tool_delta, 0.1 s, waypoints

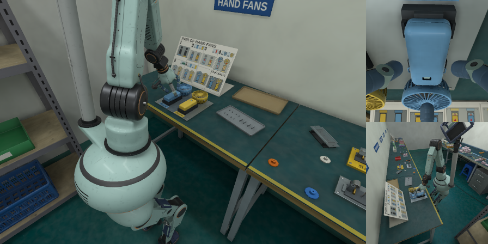R -53 500 904, 29 91 29, -32 -20 93, 62, tips 0 -39 146, 34 20 146, -33 20 147. Base. Camera 572, 0 63 78, 100 0 0

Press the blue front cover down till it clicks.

R498501494500499499499t500500500i500500500m499499500 B500500500
